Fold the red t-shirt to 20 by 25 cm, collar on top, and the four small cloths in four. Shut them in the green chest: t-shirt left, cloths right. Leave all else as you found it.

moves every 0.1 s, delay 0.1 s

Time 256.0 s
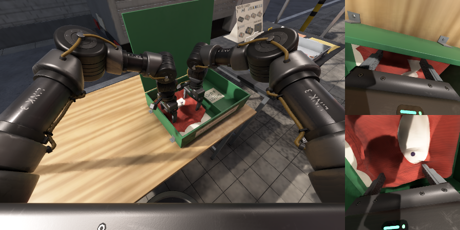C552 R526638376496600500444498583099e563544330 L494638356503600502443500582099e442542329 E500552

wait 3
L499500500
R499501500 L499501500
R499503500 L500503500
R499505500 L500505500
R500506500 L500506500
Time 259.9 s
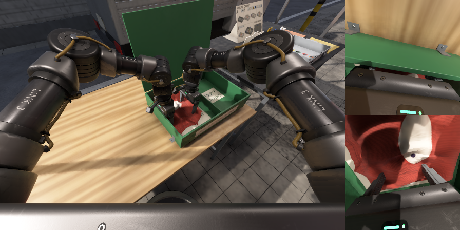C552 R520640373497600500444498583099e561545331 L490640353503600502443500582099e437544330 E500552

R499491500 L499490500
R500483500500500501500 L499482500
R501476500500500502496 L500476500500500500496
R502471501502500502500 L502471500
R503470502503500503490 L503469501502500501489
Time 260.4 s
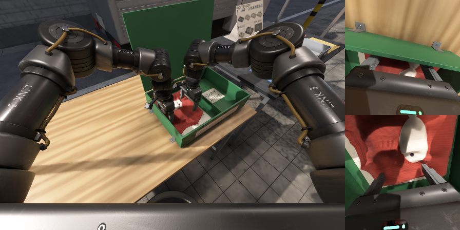C552 R521632373495600501444497583096e563541330 L490632353503600502443500582095e437539329 E500552

R504470504504500503500 L504469503503500502500
R506470506505500504493 L506470505503500503493
R507470507505500504500 L508470506503500503500e514475493
R508470507506500504493 L509470507504500503493
R508470508506500503500 L508470507504500502500
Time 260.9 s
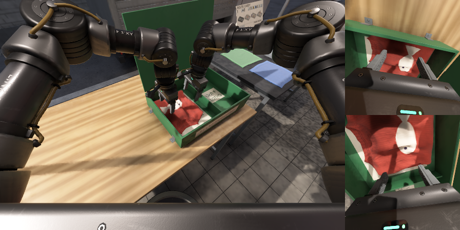C552 R523617375489599509444487582076e572531328 L493617355499600507444494582075e440528327 E500552

R508470508506500503493 L508471507505500502493e513477491
R509471509506500503500e516481492 L507471507506500502500e513476490
R510472510507500503495 L508472507506500502495e514478490
R511475510506501502500 L508475506505499502500e513479489
R510479508505500502497 L507479506505499502500e513479488
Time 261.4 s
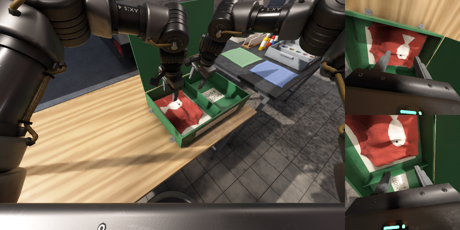C552 R528602380484597520445474580063e581522324 L497602359496599516444484581062e446516323 E500552

R508483507504500501500 L505484505504500501500e510482490
R505488505503500501500 L503488504e506489494
R502494503 L501494501501500500500e503496498
L500498501501500500497
hold
